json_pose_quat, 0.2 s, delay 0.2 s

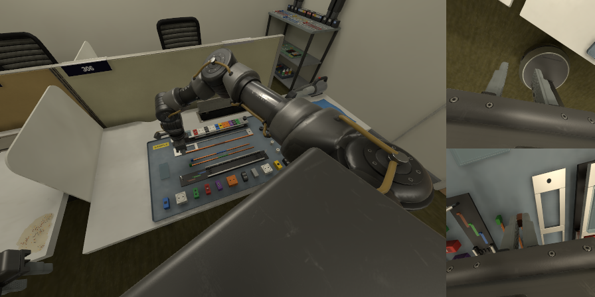R 588 -142 72, 0 0 -100, 96 -28 0, 8. L 360 350 207, 0 0 -100, 0 -100 0, 42. Base. Head -36 53. Camera 111 -43 687, 49 -36 -80, -59 -81 0
{"right": {"position": [0.588, -0.142, 0.072], "rotation": [0.002, -0.800, -0.600, 0.001], "gripper": 0.008}, "left": {"position": [0.360, 0.350, 0.207], "rotation": [0.001, 1.000, 0.001, 0.000], "gripper": 0.042}, "base": [0.000, 0.000, 0.000], "head": [-0.631, 0.922]}

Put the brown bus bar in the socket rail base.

{"right": {"position": [0.508, -0.114, 0.078], "rotation": [0.000, -0.799, -0.601, 0.003], "gripper": 0.000}}
